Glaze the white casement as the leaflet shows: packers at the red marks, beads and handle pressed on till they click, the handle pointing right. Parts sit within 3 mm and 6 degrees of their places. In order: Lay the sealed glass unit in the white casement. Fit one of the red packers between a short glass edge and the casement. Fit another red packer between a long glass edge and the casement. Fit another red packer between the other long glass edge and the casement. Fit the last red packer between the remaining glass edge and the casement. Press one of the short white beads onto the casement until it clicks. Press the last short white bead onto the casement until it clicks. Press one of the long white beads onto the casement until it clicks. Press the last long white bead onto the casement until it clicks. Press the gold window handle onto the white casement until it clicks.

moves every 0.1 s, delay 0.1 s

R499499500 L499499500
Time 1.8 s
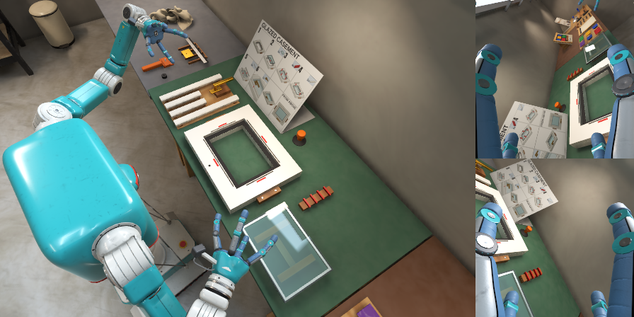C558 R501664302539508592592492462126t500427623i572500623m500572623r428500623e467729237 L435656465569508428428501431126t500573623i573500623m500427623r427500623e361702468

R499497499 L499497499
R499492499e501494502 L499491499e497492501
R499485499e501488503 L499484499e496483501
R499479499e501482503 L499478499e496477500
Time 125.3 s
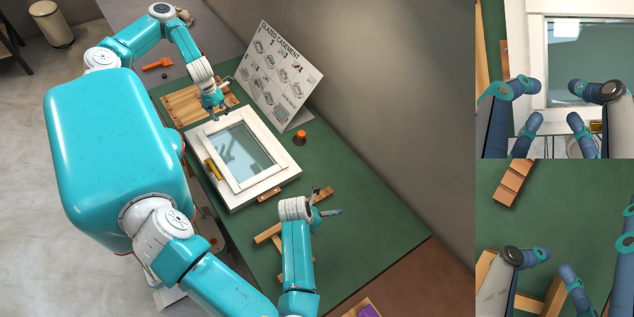C558 R557713321545588515527502404016t500486623i590500614m500515623r405500610e520655243 L479700432525597507594477475042t500528623i528500623m500472623r472500623e423643488

L503496526503500493500
L502498512
L500499504
L500499500500500499500
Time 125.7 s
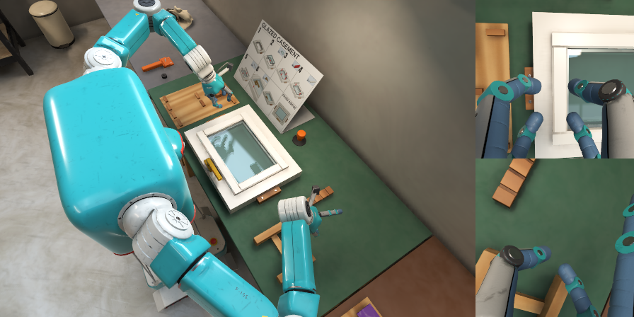C558 R557713321545588515527502404016t500486623i590500614m500515623r405500610e520655243 L481699442533594510592471474042t500528623i528500623m500472623r472500623e416642490

hold
hold
hold
hold
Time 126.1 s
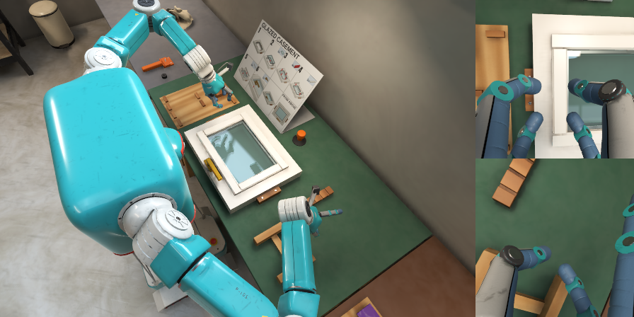C558 R557713321545588515527502404016t500486623i590500614m500515623r405500610e520655243 L481699442533594510592470474042t500528623i528500623m500472623r472500623e416642490

hold
hold
hold
hold
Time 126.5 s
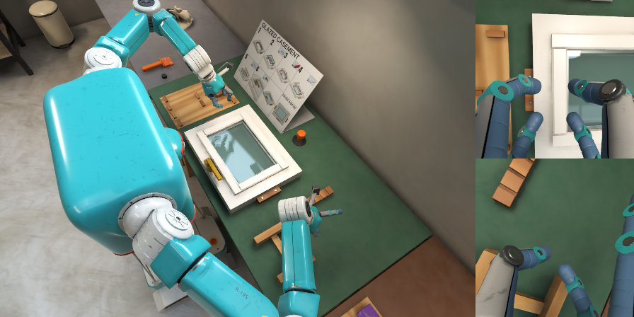C558 R557713321545588515527502404016t500486623i590500614m500515623r405500610e520655243 L481699441533594510592470474042t500528623i528500623m500472623r472500623e416642490

hold
hold
hold
hold
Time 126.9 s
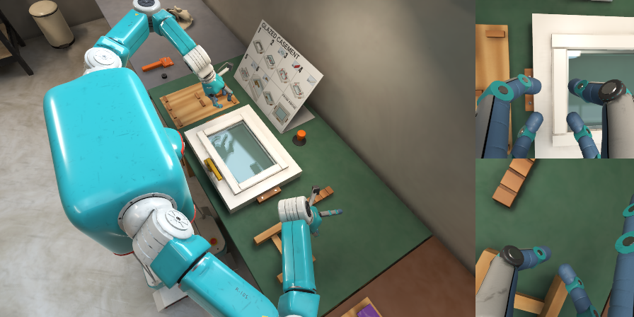C558 R557713321545588515527502404016t500486623i590500614m500515623r405500610e520655243 L481699441533594510592470474042t500528623i528500623m500472623r472500623e416642490

done
